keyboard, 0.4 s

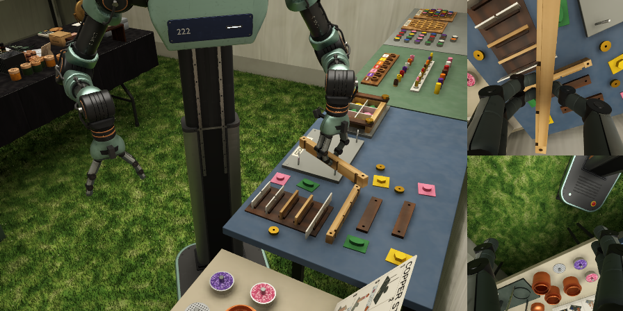R -353 689 939, 0 100 0, 85 0 53, 126, tips 0 -75 146, 12 74 147, -12 74 147. L 263 688 1027, 0 100 -1, 85 0 53, 14, tips 0 15 144, 12 -16 146, -12 -16 146. Base. Camera 881, -2 55 84, 100 4 0

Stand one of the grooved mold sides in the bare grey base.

L> a3 w11 e1 x14
